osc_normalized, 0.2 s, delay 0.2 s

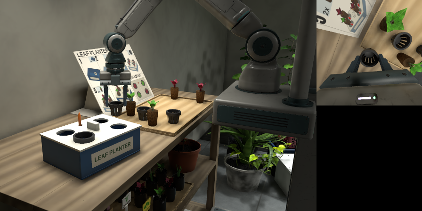R 542 217 89, 0 -1 -100, -83 -55 0, 56. Base. Camera -68 1150 404, 40 -87 -28, -91 -43 1

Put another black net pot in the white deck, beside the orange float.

[-0.026, 0.246, 0.144, 0.000, 0.000, 0.000, 0.01, 0.000, 0.000, 0.000]
